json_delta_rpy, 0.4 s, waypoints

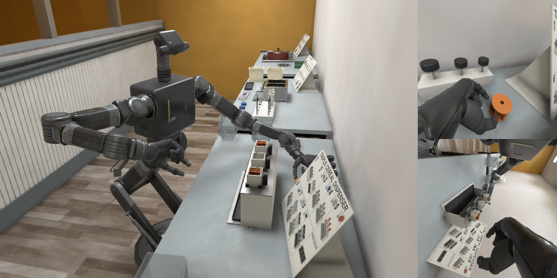R 438 -400 342, 82 28 -51, -32 95 1, 29, tips 15 17 124, 15 78 126, 6 44 74, -10 40 65, -22 39 59. L 624 231 41, 16 -69 -71, -98 -22 0, 27, tips 15 -18 124, 16 -76 126, 6 -43 74, -10 -40 66, -21 -39 60. Base. Camera 1033 -1081 831, -54 74 -40, 82 57 -4

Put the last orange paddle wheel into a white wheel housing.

{"right": {"position": {"x": 0.0, "y": -0.1, "z": 0.2}, "rotation": {"roll": -0.1, "pitch": 0.0, "yaw": 0.0}, "thumb": {"thumb_x": 0.1, "thumb_y": -0.2, "thumb_z": 0.0}, "index": {"index_x": 0.0, "index_y": 0.2, "index_z": 0.0}, "middle": {"middle_x": -0.1, "middle_y": -0.2, "middle_z": -0.8}, "ring": {"ring_x": 0.0, "ring_y": 0.0, "ring_z": 0.1}, "little": {"little_x": 0.4, "little_y": 0.1, "little_z": -0.4}}, "left": {"position": {"x": 3.4, "y": -15.6, "z": -15.8}, "rotation": {"roll": 0.1, "pitch": -0.1, "yaw": 0.0}, "thumb": {"thumb_x": -0.1, "thumb_y": 0.2, "thumb_z": 0.3}, "index": {"index_x": -0.8, "index_y": 0.2, "index_z": -0.4}, "middle": {"middle_x": -0.1, "middle_y": -0.1, "middle_z": -0.5}, "ring": {"ring_x": -0.1, "ring_y": -0.1, "ring_z": 0.1}, "little": {"little_x": -0.2, "little_y": -0.1, "little_z": -0.7}}}
